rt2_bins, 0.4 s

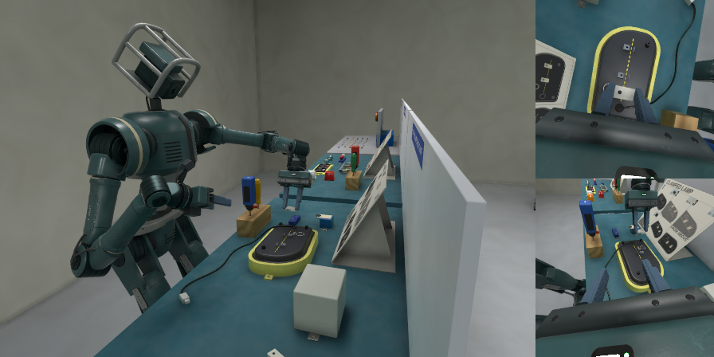R 340 -153 227, 29 86 -41, 94 -18 29, 60. L 485 81 155, 0 -50 -86, -100 0 0, 34. Base. Camera 804 -916 524, -36 90 -25, 93 36 -4

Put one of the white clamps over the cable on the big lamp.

0 115 164 70 82 155 142 185 128 121 127 130 128 128 183 128 128 128
